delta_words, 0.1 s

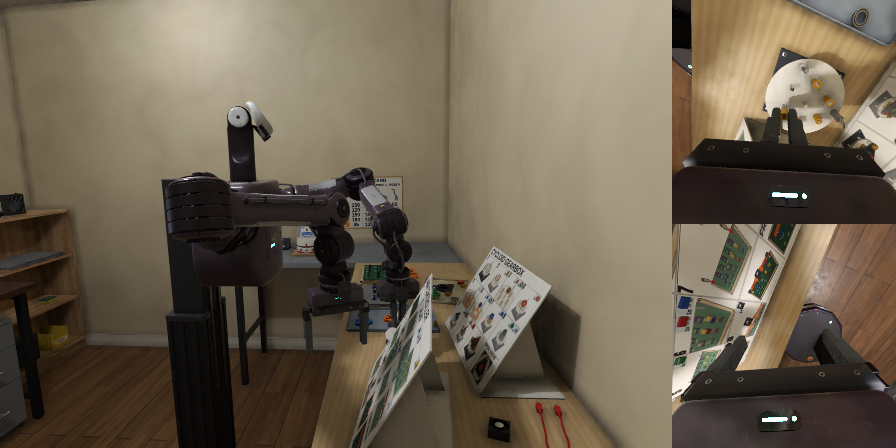R -10 381 810, 0 100 0, -95 0 -30, 110. L 161 450 1072, 0 100 0, 99 0 15, 11. Base. Camera 545, 0 15 99, 100 3 0

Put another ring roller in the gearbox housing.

R right 0 L left 1 down 7 tipaway 0 close 11 B500500500
